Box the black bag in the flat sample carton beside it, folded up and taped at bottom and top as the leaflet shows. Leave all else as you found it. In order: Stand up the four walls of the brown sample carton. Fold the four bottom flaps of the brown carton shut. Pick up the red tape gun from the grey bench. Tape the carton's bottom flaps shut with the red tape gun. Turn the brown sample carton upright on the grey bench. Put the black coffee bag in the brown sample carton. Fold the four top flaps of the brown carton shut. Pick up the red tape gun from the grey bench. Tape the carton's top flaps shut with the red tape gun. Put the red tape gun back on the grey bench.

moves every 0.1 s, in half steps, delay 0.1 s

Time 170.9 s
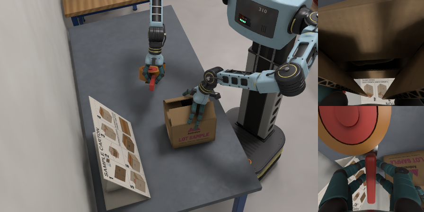C550 R467804540486589457599509487015t518484630i519515630m481516630r481484630e486726634 L508808496453588500502501400111t519586619i519411617m481421623r481581622e596730462

R466474465479516501500 L465502461498544507500t500496502i500506504
R467474467477516500500 L473492471498530507500t500499501i500502502r500499501
R468476469477514500500 L483478483498514507500t499500500i500501500m500508505r500498501
R470474468477514500500e495496491 L493450492i500501500m500514508
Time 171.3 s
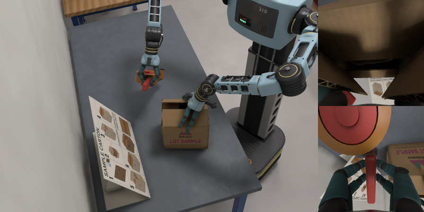C550 R463801535483584449597508479015t518484630i519515630m481516630r481484630e486726633 L504808491453588509483501401111t519586619i519411617m481421623r481580623e596730462

R472472470478514499500 L499422498i500501500m500513507e511456490
R478474474480512498500 L508410499i500498499m500512504
R482478479485510499500e496500489 L515410501t501500500m500511502
R486482484487508498500e494494489 L519414500m500514501
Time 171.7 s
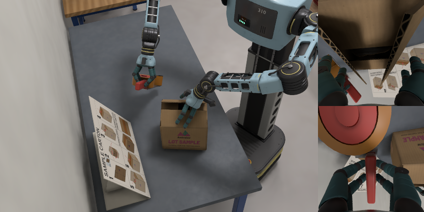C550 R457797530479577440596503471015t518484630i519515630m481516630r481484630e486726633 L503799490451587509481500402111t518586619i519413618m481434630r481579623e598725460

R486484484487506498500 L521420499m500512500
R481484481485508499500 L516442498m500511500
R477480476480508498500 Li500499499m500511500
R474476473478510497500 Lt500496503i500505504m500506501r500492504
